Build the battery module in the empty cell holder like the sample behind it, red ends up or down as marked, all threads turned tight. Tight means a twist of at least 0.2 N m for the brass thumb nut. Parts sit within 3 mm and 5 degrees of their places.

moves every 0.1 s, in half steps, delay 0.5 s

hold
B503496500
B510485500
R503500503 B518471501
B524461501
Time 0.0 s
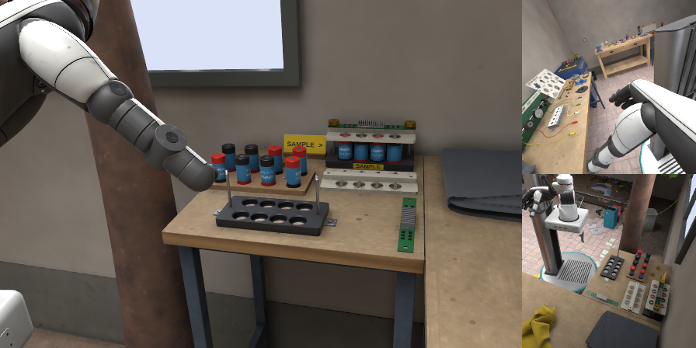C523 R473530311558565451434503425136t521485675i530648677m506649678r482650673l460647646e362459341

B525459501
B522466501
B515477501
hold
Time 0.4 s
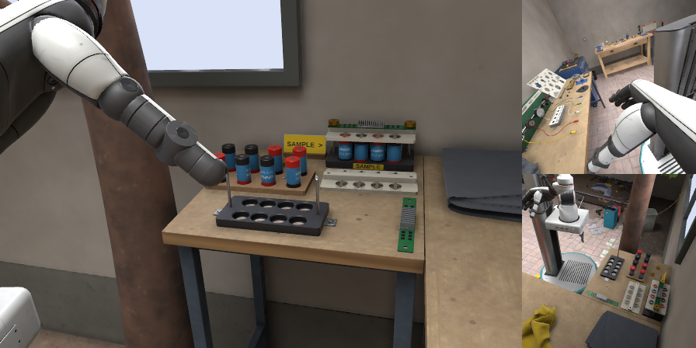C523 R478530314559565451434503425136t521485675i530649677m506649678r482650673l460647646e369459345

hold
hold
hold
hold
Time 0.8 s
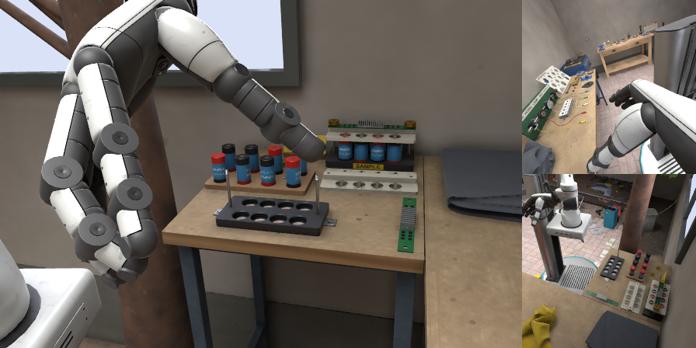C523 R496531324558565451434502425136t521484675i530648677m506649678r482650673l460647646e385458353

hold
hold
hold
Ri499500500m500497500
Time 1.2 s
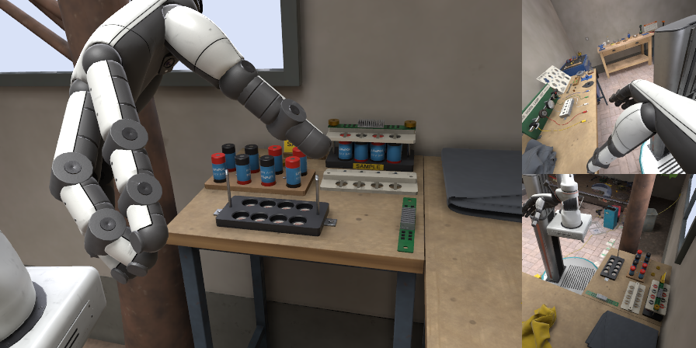C523 R495530323558565451434503425136t521484675i530649677m506649678r482650673l460647646e384459353

Ri497500500m500473498r500485502l500497502
Ri494500500m501439479r501441491l502469509
Ri493500499m502423446r502416458l509424494
Rm503443439r503428424l511413455
Rm502475456r501466433l506444432
Rr501494464l502483451
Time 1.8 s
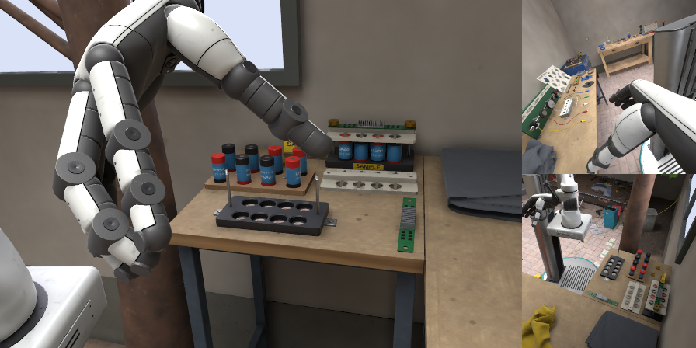C523 R495530323558565451434503425136t521485675i529649677m506647678r482649673l460647646e385459353

Rm500498491l501501480
Rm500500493r501500497l500502494
R500504500l501502495
R500512500e500512500
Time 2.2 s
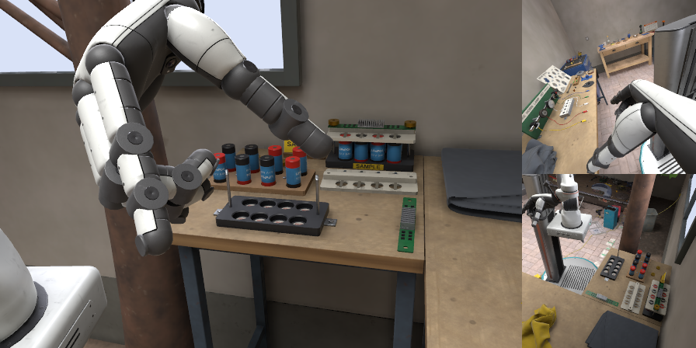C523 R495530323558565451434503425099t521484675i522644678m508564621r485558615l469558624e385459353

R501524502l501500498e500528500
R499536503e500540500
R501546502e502542499
R500552500r500501500e503542501
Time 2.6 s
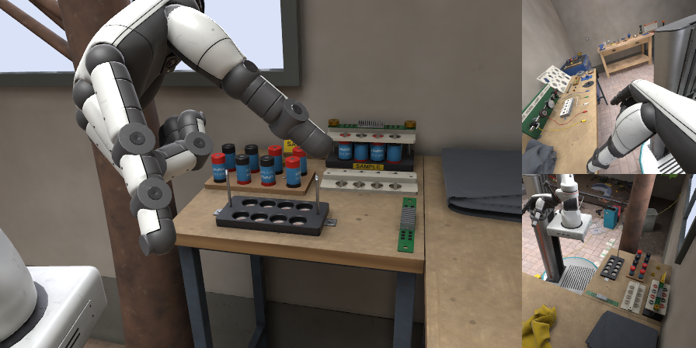C523 R495530323558565451434503425097t521484675i522643678m509562606r486557594l469555587e385458353

R500550500e503542501
R498542501e500542500
R499540503e500540500
R501538502e500540500
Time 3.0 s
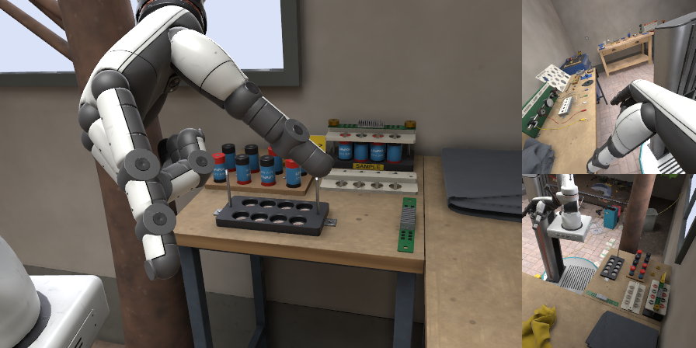C523 R495537323558565451434503425097t521484675i522643678m509562605r486556593l470555585e385466353

R500538500e500540500
R500538500e498540501
R500538500e500540500
R501538502e500540500
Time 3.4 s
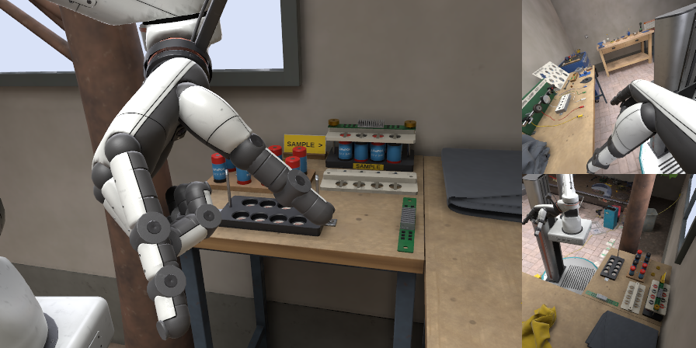C523 R495548323558565451434503425097t521484675i522643678m509562605r486557593l470555585e385475353

R501538502e500540500
R498540501e500542500
R498540501e498540501
R500536500e498540501
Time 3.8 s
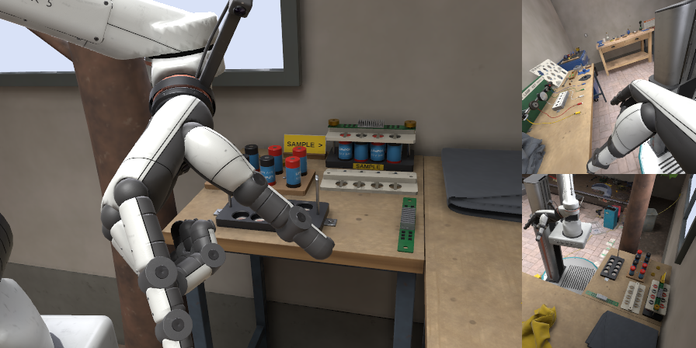C523 R495556323558565451434503425097t521484675i522643678m509562605r486557593l470555585e385484353

R501528502e496542499
R501514502e495530497
hold
R500500500
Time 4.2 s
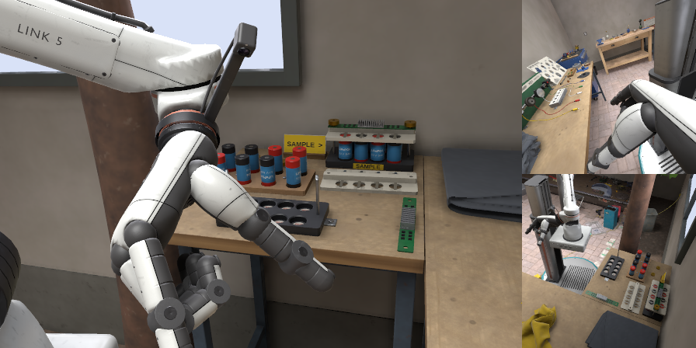C523 R495565323558565451434503425097t521484675i522643678m509562605r486557593l470555585e385492353

hold
hold
hold
R515498508503494503500t500505501i499497500
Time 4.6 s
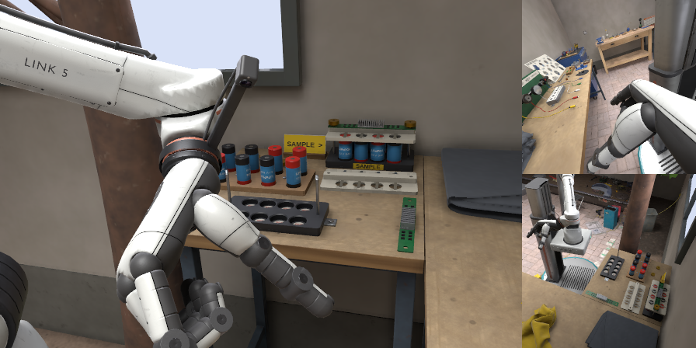C523 R495570323558565451434503425097t521484675i522643678m509562605r486557593l470555585e385499353

R532494513508488506500t500510501i499491500
R544492519511482509500t500514501i500491500
R555490526514476510500t500513500i500494498
R559488533516472510500t500512500i500493499
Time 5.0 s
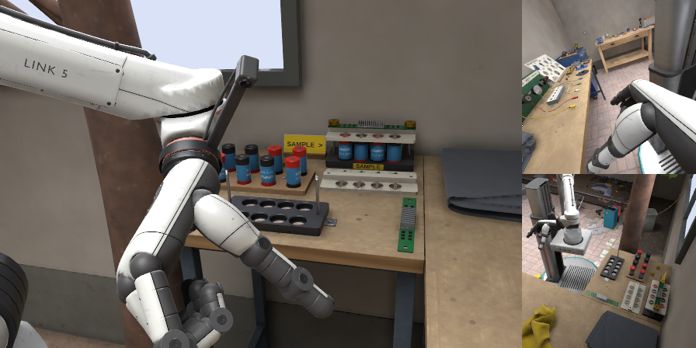C523 R495570323558565451434503425097t521484675i522643678m509562605r486557593l470555585e385499353

R563486536518468509500t500513500i500489500
R559484539518464509500t500513500i500487500
R554484541515464508500t500512500i500488500
R549484545515464506500t500511500i500488500
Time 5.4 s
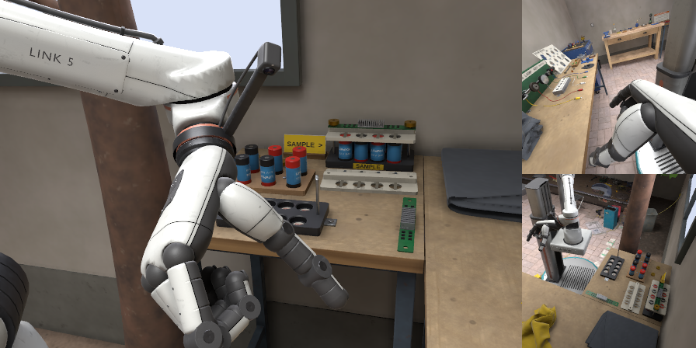C523 R504569328559572464444505417077t522499677i521632678m509562605r486557593l470555585e387498354

R545484548514464504500t500510500i500488500
R542484551512464504500t500510500i500488500
R538484553511464503500t500509500i500488500
R535484554511462503500t500509500i500495500
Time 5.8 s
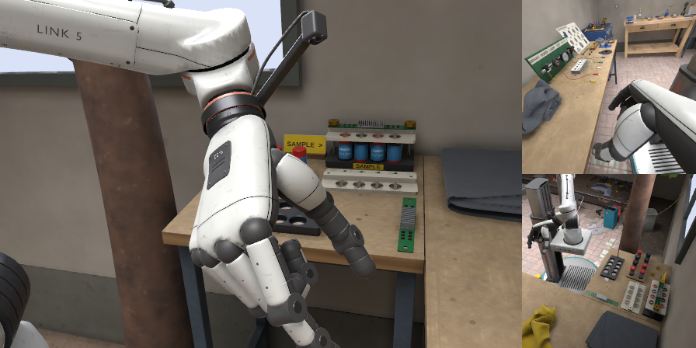C523 R517566338559580488465512407055t522514677i521618678m509562605r486557593l470555585e389497356

R529484556511460501500t500509500i500495500
R526484559510462499500t500501499i500496499
R523484562510462499500t500509498i501485497m500500497r500500497l500500497
R519486565510462499500t500502500i500498500m500500501r500500501l501500500
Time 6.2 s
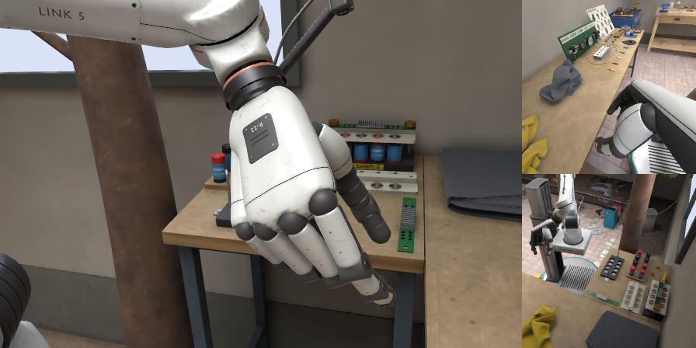C523 R526563350556582510489519402035t522526677i522604678m509562605r486557593l470555585e390497356

R516486566510462499500t500507499i500495499m500500499r500500499l500500499
R512486568509462497500t500497501i499505501m500500502r500500502l500500502
R510488568509462495500t500502500i500497500l500500501
R509490571507462496500t501508499i501491499m500500497r500501497l501501497
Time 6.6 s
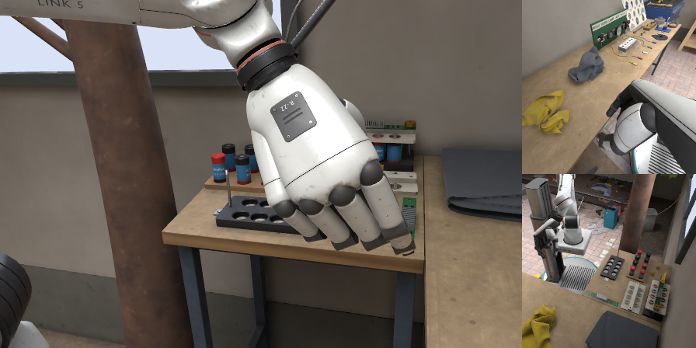C523 R532560364549582531516526405025t522533676i522596677m509562604r486557593l470555584e390497357

R505490572507462496500t500501500i499500500m500500501r500501500l501500500
R501492573506462494500t499497501i499505501r500500501
R497494575508462493500
R496496577508462493500l500500501
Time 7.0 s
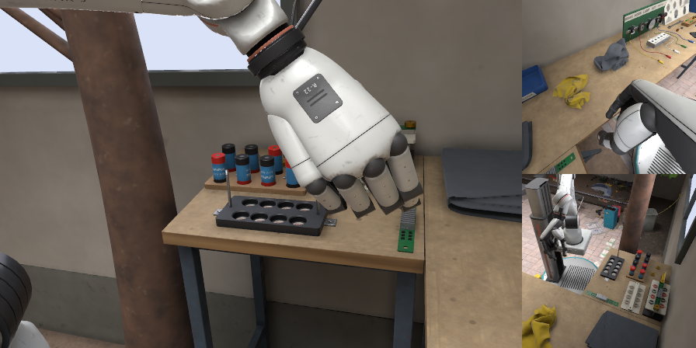C523 R534557379539579548542531415021t522536676i522595677m509562605r486557593l469555584e390497357

R496496577506462494500
R492498578506462492500t500499500
R490500579508462491500
R487504582508462491500
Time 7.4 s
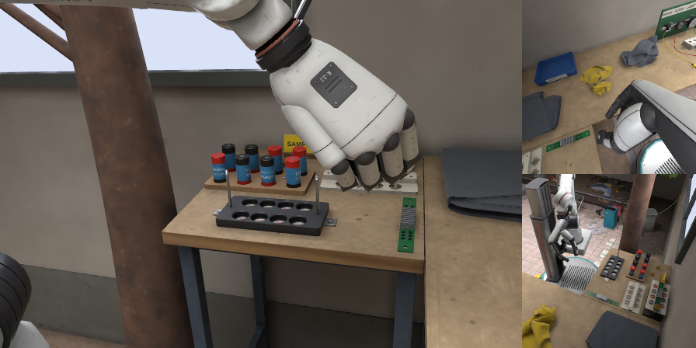C523 R534555396526575560566532432021t521537676i522596678m509562606r486557594l470555584e392497357

R487506582507464489500
R485510583507464489500
R481514584507464489500
R481516588507464489500
